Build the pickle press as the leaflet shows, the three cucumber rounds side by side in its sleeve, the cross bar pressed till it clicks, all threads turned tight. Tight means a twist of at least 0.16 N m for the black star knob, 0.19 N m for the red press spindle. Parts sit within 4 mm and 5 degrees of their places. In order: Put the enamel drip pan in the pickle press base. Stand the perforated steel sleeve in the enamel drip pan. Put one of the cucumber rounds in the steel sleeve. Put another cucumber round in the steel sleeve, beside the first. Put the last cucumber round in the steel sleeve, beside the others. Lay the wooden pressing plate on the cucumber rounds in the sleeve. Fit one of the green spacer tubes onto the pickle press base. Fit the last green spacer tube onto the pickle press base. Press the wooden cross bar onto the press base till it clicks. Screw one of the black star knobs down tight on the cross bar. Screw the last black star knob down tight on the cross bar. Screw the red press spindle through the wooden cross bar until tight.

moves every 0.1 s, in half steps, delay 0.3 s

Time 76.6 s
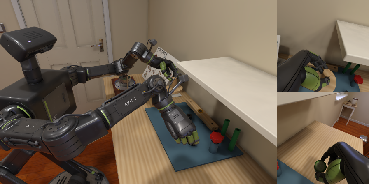C530 R544606358539591517540500408021t515521625i515570625m506544571r490540564l479539557e452577330 L543586440545569443422500438017t515471625i524439626m506440625r490458557l478459552e470599505

B474542524
B472547526
B470552528
B468554530
B466556532
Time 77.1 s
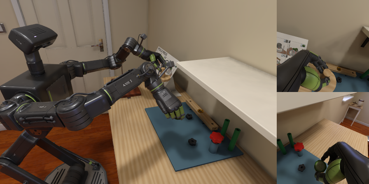C530 R539606393537591520547500412021t515521625i515570625m506544571r490540564l479539557e450576355 L531586474550568447427500432017t515471625i524438626m506440625r490458557l478459552e456599531

B464559533
B464559533
B465559532
B465558532
B466556532
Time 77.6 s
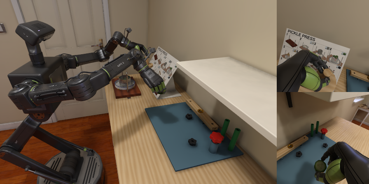C530 R527606446535591524557500418021t515521625i515570625m506544571r490540564l479539557e443577396 L509586526556568453435500424017t515471625i524438626m506440625r490458557l478459552e428599571

B468553530
B470550528
B473546525
Lt503492498i498507497 B476540522
B480534519
